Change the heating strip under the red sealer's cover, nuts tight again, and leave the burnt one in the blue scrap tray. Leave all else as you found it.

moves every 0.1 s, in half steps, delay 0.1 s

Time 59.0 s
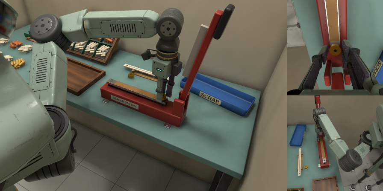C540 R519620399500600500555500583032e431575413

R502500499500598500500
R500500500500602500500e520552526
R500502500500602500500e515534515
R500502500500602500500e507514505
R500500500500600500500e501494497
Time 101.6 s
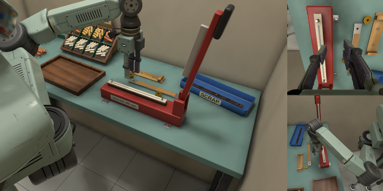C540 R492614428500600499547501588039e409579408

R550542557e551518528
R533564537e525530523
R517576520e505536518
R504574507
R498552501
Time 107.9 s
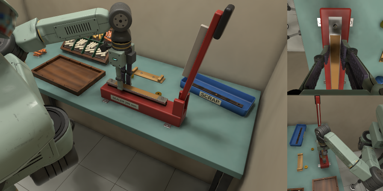C540 R484623418500600500547500588025e398583403

hold
hold
hold
R500490500
R500478500
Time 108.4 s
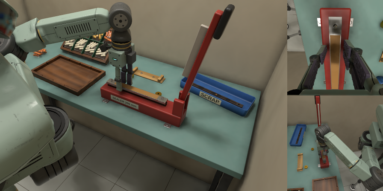C540 R484623418500600500547500588039e398583403

R512462501
R527454504500502500500
R555464510500506500500
R582484514500508500500
R600498515500508500500e595488539
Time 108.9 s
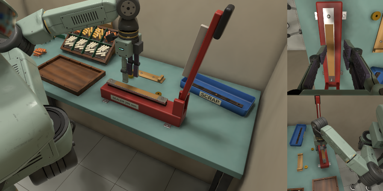C540 R492614419500600500549500587039e404578405

R606502517500508500500e601494538
R597522517502508499500
R582544514502508499500
R552568509
R525580505
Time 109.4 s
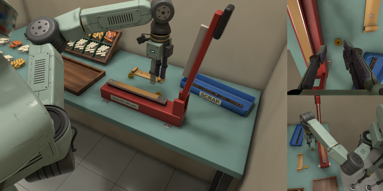C540 R516620423499600499555501583039e428577413

R508570503
R502546499
R500522500
R500508500
hold
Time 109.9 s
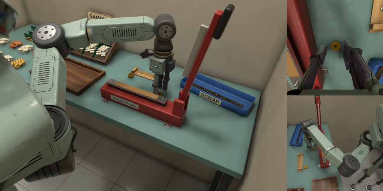C540 R518632424500600500555500583039e429583416

hold
R498510501
R498520501
R500526500
R500524500
R500516500
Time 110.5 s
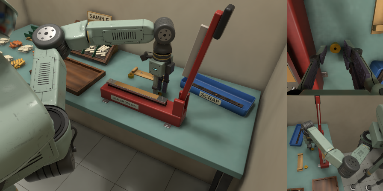C540 R518636424500600500555500583039e429584417

hold
hold
R500500500500500500480
hold
hold
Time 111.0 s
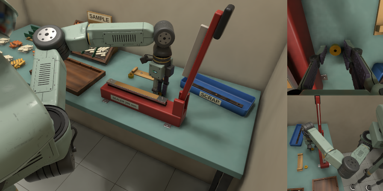C540 R518638424500600500555500583037e428585417

hold
hold
hold
R500500500500500500491
hold
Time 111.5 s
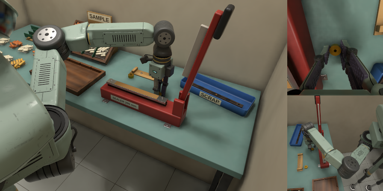C540 R518638424500600500555500583024e428585417

hold
hold
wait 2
R500490500
R500476500
R500452500e503484494
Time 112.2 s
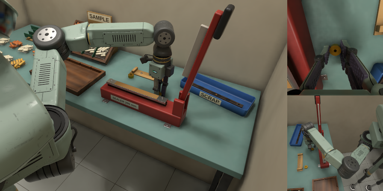C540 R518637424500600500555500583024e429585417

R499434498e507478492
R501418493
R501412484
R501424463
R503440442
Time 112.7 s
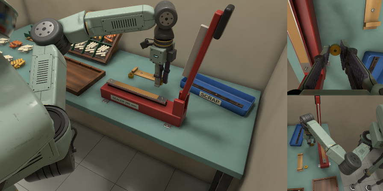C540 R518620422500600500555500583024e430578414

R504466421
R505488414
R503506424
R502518443
R501524468e501510506
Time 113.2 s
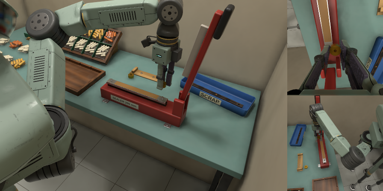C540 R519612403500600501555500583024e431570410

R500524487
R501514497
R500506500
hold
hold
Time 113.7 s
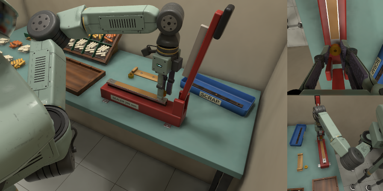C540 R519616399500600500555500583024e431572411

hold
R500504500
R501508502
R501512502
R500512500
R500512500
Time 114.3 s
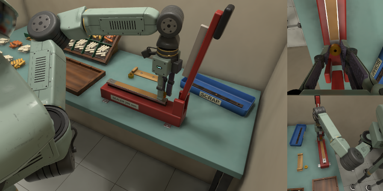C540 R519618399500600500555500583024e431572411

R500510500
hold
hold
R500502500502542499500
R500502500502582499500
